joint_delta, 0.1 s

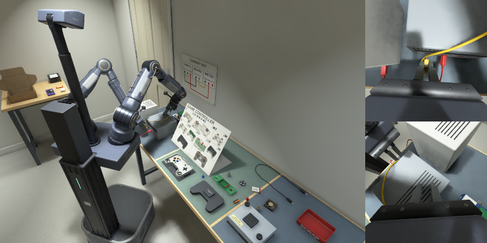R joints -3 53 -42 85 43 74 -146, 469 -260 125, -15 57 -81, 99 14 -8, 22. L joints -35 68 15 111 -110 32 108, 347 -141 49, 32 -25 -91, -60 -80 0, 11. Torso joints 588. Base. Camera -806 -844 980, 79 27 -56, 31 -95 -2

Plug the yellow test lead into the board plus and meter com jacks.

R500503500500500497501501 L500503498493503497494489 B500500500
